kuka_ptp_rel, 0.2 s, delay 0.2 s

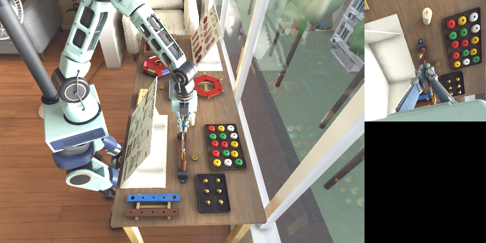R joints -13 29 -49 118 31 46 -123, 401 -195 173, 0 0 -100, 93 -37 0, 4. Torso joints 375. Base. Camera 140 -758 921, 27 60 -75, 92 -39 2

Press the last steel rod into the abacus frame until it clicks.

PTP_REL {A1 0.09, A2 0.02, A3 0.06, A4 0.01, A5 0.02, A6 -0.05, A7 -0.05}
GRIP(0.0)
